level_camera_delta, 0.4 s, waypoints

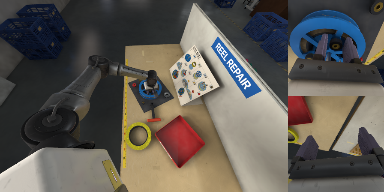R 398 381 -190, 0 100 0, 61 0 -79, 94. L 52 673 429, 0 100 0, -99 0 -15, 37. Head 52 60. Camera 742, 0 87 49, 100 0 0

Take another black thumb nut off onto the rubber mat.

R500500500 L500500501500611500500 E499500
